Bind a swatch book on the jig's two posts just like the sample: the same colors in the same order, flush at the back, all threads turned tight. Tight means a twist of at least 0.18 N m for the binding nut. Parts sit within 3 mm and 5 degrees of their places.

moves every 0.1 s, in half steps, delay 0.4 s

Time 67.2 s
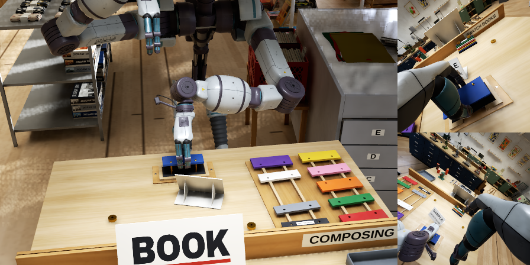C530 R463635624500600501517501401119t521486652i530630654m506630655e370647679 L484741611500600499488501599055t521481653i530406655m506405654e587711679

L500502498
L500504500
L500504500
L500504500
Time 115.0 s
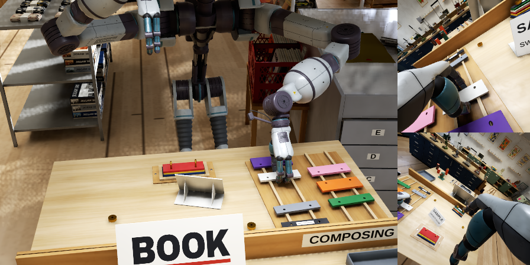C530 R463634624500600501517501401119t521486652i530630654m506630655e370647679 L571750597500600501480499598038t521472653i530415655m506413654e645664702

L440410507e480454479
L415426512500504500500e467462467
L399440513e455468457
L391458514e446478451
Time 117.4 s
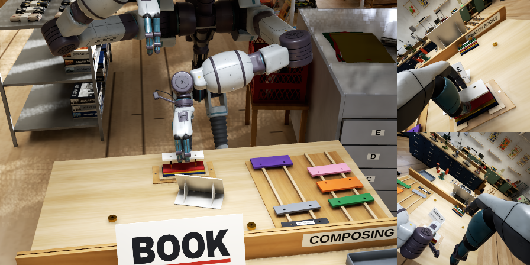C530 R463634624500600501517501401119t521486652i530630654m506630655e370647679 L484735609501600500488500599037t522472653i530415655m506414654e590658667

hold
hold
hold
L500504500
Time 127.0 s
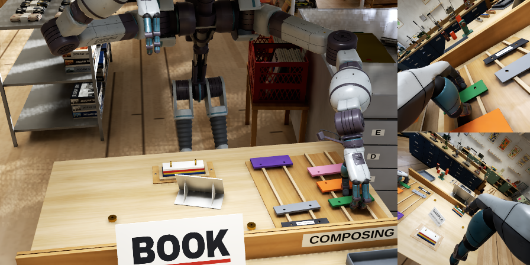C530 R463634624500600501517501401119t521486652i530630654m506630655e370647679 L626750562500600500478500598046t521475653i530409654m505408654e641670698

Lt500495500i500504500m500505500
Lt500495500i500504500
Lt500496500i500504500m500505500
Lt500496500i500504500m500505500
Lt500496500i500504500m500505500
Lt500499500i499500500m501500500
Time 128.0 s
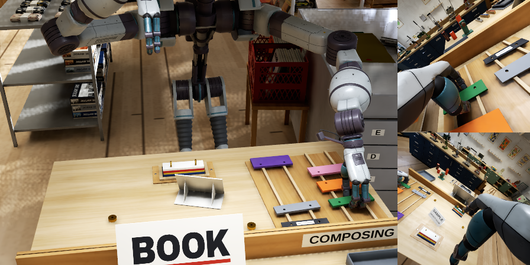C530 R463634624500600501517501401119t521486652i530630654m506630655e370647679 L626749562500600500478500598033t521469654i530416655m505416655e641670698

L500480500i500509498e502484500
L494458501e507476507
L483430505m500505499e510466508
L460424516e512462510
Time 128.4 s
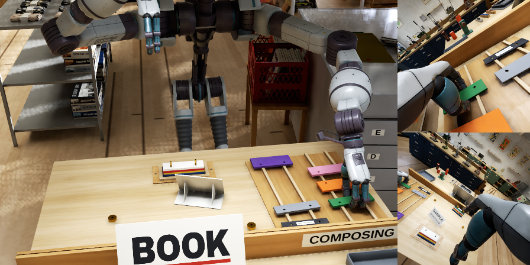C530 R463634624500600501517501401119t521486652i530630654m506630655e370647679 L626750562500600500478500598032t522467653i530415654m506415654e641670698

L433422521500502500500e510458508
L408444531e507466507
L396462534500502500500e502474502
L392476534e498480498
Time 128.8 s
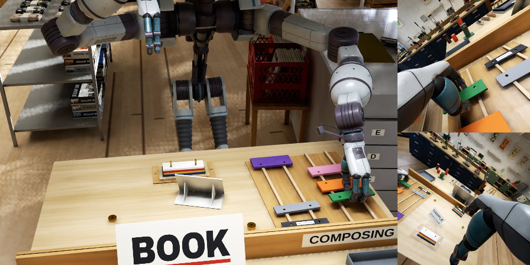C530 R463635624500600501517501401119t521486652i530630654m506630655e370647679 L624742562500600500478500598031t522467653i530416654m506415654e642665699

L390480535500502502500e492482491
L389484537502504502500e488486488
L389482537e483486483
L389482535e478486480
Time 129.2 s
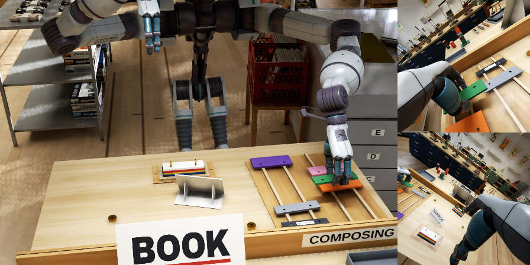C530 R463634624500600501517501401119t521486652i530630654m506630655e370647679 L608730568500600499479501598031t522467653i530416654m506416654e644658700

L389486537502502500500e475488476
L391484537502504500500e473488475
L391484537e468488471
L390484535500502500500e464488470
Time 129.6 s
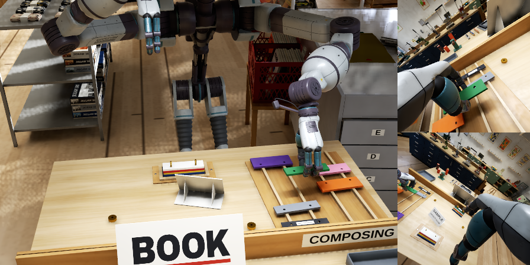C530 R463634624500600501517501401119t521486652i530630654m506630655e370647679 L586726575500600499481501598031t522467653i530416654m506416655e642655698

L389488535500502500500e459488467
L387492537e455490466
L387498537502504500500e450494462
L389496535e448496463
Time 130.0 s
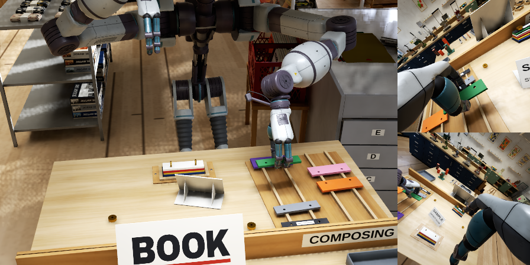C530 R463635624500600501517501401119t521486652i530630654m506630655e370647679 L563723582500600500482500598031t522467653i530416654m506416655e636653693

L389502537e444500462
L389500535500502502500e440498462
L389498535e436494463
L389500537502504500500e430496462
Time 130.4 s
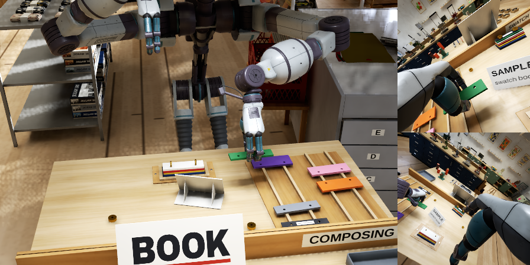C530 R463634624500600501517501401119t521486652i530630654m506630655e370647679 L540721590500600499484501599031t522467653i530416654m506416655e627651686

L389500537e426498463
L389504537500502500500e424502465
L392514534500502500500e420508466
L404532530e425518471
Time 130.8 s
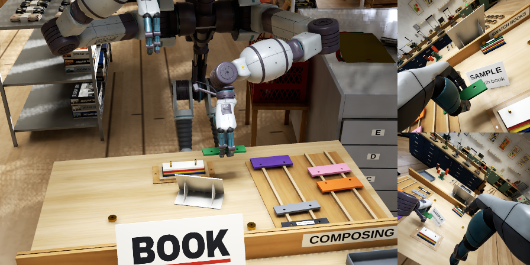C530 R463634624500600501517501401119t521486652i530630654m506630655e370647679 L518721597500600500485500599031t522467653i530416654m506416655e615650678

L427554524e439530477
L452560515e459534485
L475550509e478530492
L491528504e491516498
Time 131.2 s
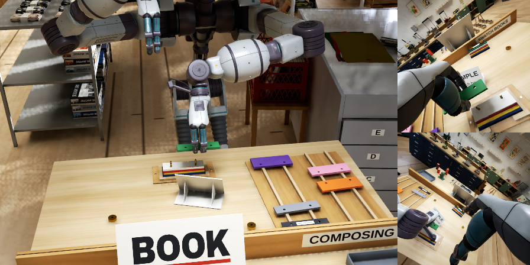C530 R463634624500600501517501401119t521486652i530630654m506630655e370647679 L495722604500600500487500599031t522467653i530416654m506416655e599650671

hold
hold
hold
hold
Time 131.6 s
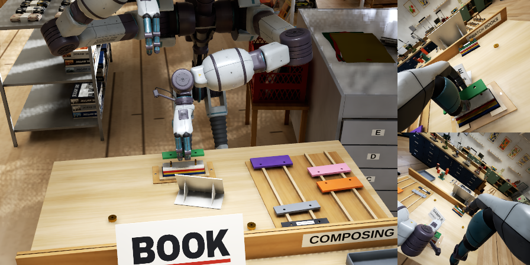C530 R462635624500600501517501401119t521486652i530630654m506630655e370647679 L484733608501600501487500599031t522467653i530416654m506416654e590656667

hold
hold
hold
L500500500t500488498m500506498
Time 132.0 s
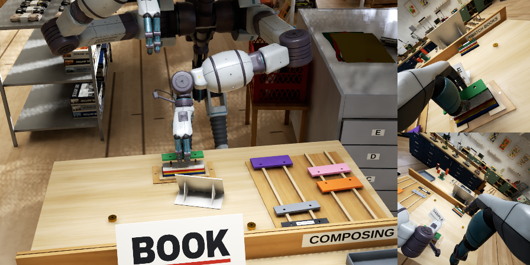C530 R463634624500600501517501401119t521486652i530630654m506630655e370647679 L484734608500600500487500599031t522467653i530416654m506416654e589657667

L500504500498502500500
L500508502
L502512502498504500500
L502512502496504501500
L500512502
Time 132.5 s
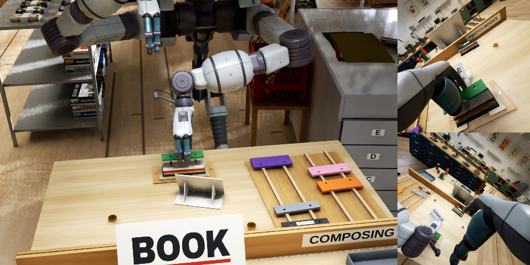C530 R463634624500600501517501401119t521486652i530630654m506630655e370647679 L484734608500600500488500599031t522468653i530416654m505416654e589657667

L498512502
L498510500
L500512498
L500512500
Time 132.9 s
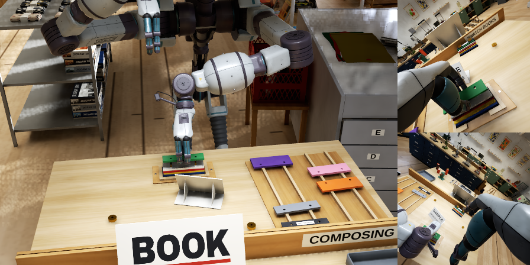C530 R463634624500600501517501401119t521486652i530630654m506630655e370647679 L484737608500600498490502599031t521468653i530416654m505416654e591659668

L500512500
L500512500
L500512500
L500510502
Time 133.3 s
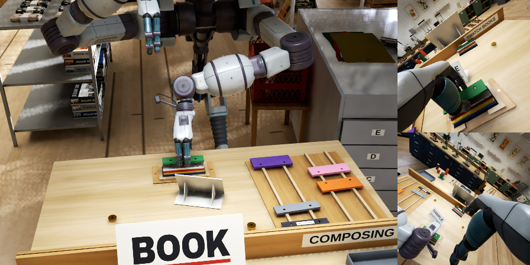C530 R463634624500600501517501401119t521486652i530630654m506630655e370647679 L484739608500600498490502599031t521468653i530416654m505416654e591660668

L500506500
L500504500
hold
hold
